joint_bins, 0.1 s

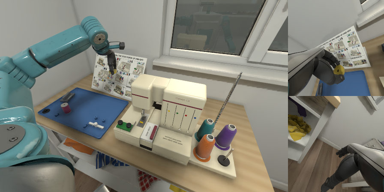R joints -23 38 1 114 20 -43 20, 341 -361 678, 0 0 -100, 100 0 0, 96, tips 15 -12 123, 21 106 124, 4 106 125. L joints 83 89 -55 106 60 -89 62, 460 560 1080, 6 2 -100, -66 -75 -5, 31, tips 15 -22 124, 23 -68 125, 6 -69 125. Torso joints 272. Base. Head 43 37. Camera 146 59 1342, 59 54 -60, 68 -74 0

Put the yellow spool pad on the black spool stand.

128 128 128 128 128 128 128 255 128 128 128 128 128 128 128 128 128 131 121 133 135 131 121 125 44 128 128 128 128 128 128 128 128 128 128 128 128 128 128 128
